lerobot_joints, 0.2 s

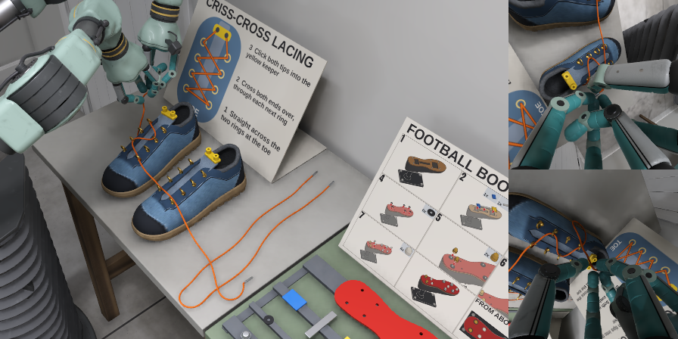R joints 123 -4 -107 82 -90 73 -156, 508 158 179, 30 22 -93, 73 57 37, 13, tips 0 -17 147, 12 7 146, -12 7 146. L joints 112 29 -104 65 -93 126 -146, 527 173 184, -31 -25 -92, -71 -59 39, 10, tips 0 -28 100, 5 -2 144, -5 -2 144. Torso joints 202. Base. Camera 461 -954 1000, 18 69 -70, 97 -26 0
{"right_j1.pos": 123.4, "right_j2.pos": -4.4, "right_j3.pos": -107.0, "right_j4.pos": 81.9, "right_j5.pos": -90.0, "right_j6.pos": 73.1, "right_j7.pos": -155.6, "right_grip.pos": 9, "right_thumb_x.pos": 0.0, "right_thumb_y.pos": -16.9, "right_thumb_z.pos": 146.5, "right_index_x.pos": 11.9, "right_index_y.pos": 6.9, "right_index_z.pos": 146.3, "right_middle_x.pos": -11.5, "right_middle_y.pos": 6.7, "right_middle_z.pos": 146.4, "left_j1.pos": 112.5, "left_j2.pos": 28.7, "left_j3.pos": -104.1, "left_j4.pos": 65.5, "left_j5.pos": -92.8, "left_j6.pos": 125.9, "left_j7.pos": -146.2, "left_grip.pos": 7, "left_thumb_x.pos": 0.0, "left_thumb_y.pos": -27.7, "left_thumb_z.pos": 100.4, "left_index_x.pos": 4.6, "left_index_y.pos": -2.4, "left_index_z.pos": 144.2, "left_middle_x.pos": -5.4, "left_middle_y.pos": -2.3, "left_middle_z.pos": 144.3, "t1.pos": 202.3, "forward.pos": 0.0, "left.pos": 0.0, "turn_left.pos": 0.0}

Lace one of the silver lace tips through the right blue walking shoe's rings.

{"right_j1.pos": 123.4, "right_j2.pos": -4.4, "right_j3.pos": -107.0, "right_j4.pos": 81.9, "right_j5.pos": -90.0, "right_j6.pos": 73.1, "right_j7.pos": -155.6, "right_grip.pos": 0, "right_thumb_x.pos": 0.0, "right_thumb_y.pos": -16.7, "right_thumb_z.pos": 146.4, "right_index_x.pos": 1.9, "right_index_y.pos": 0.9, "right_index_z.pos": 142.3, "right_middle_x.pos": -2.5, "right_middle_y.pos": 1.7, "right_middle_z.pos": 142.4, "left_j1.pos": 112.5, "left_j2.pos": 28.7, "left_j3.pos": -104.1, "left_j4.pos": 65.5, "left_j5.pos": -92.8, "left_j6.pos": 125.9, "left_j7.pos": -146.2, "left_grip.pos": 15, "left_thumb_x.pos": 0.0, "left_thumb_y.pos": -27.6, "left_thumb_z.pos": 100.5, "left_index_x.pos": -14.8, "left_index_y.pos": -2.2, "left_index_z.pos": 132.3, "left_middle_x.pos": 12.4, "left_middle_y.pos": 2.7, "left_middle_z.pos": 132.9, "t1.pos": 202.4, "forward.pos": 0.0, "left.pos": -0.2, "turn_left.pos": 0.0}
